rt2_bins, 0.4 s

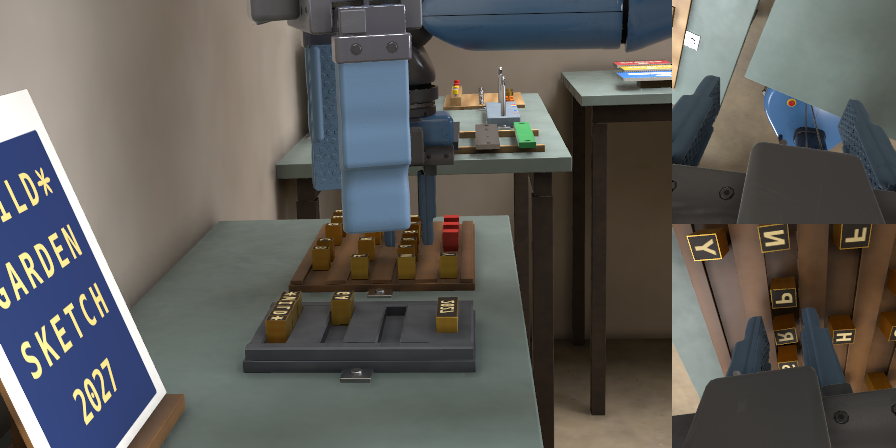R 405 -329 860, 0 0 -100, 99 -15 0, 28. L 550 265 1028, 0 0 -100, 0 -100 0, 94. Base. Camera 630 779 1125, -13 -97 -22, -99 14 -5

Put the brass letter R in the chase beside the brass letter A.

0 128 128 123 128 128 128 255 128 128 128 128 128 128 0 128 128 128
